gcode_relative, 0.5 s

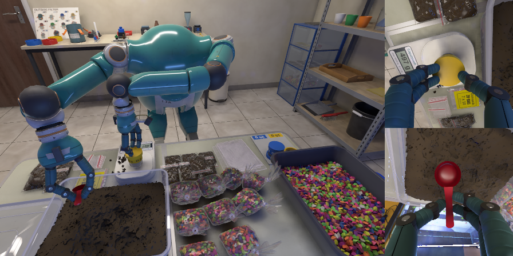R 637 -334 160, 37 13 -92, -28 96 2, 8, tips 0 -13 144, 12 13 146, -12 13 146. L 432 -207 114, 1 0 -100, 94 -34 1, 30, tips 0 24 145, 12 -23 147, -12 -23 147. Base. Camera 1019 -131 576, -80 19 -56, 24 97 -1

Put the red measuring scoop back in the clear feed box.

T1 G91 G1 X0.2 Y-0.4 Z-0.3 A0.0 B0.0 C0.0 S0.0
T2 G91 G1 X1.0 Y0.0 Z-14.0 A0.0 B0.0 C0.0 S30.7
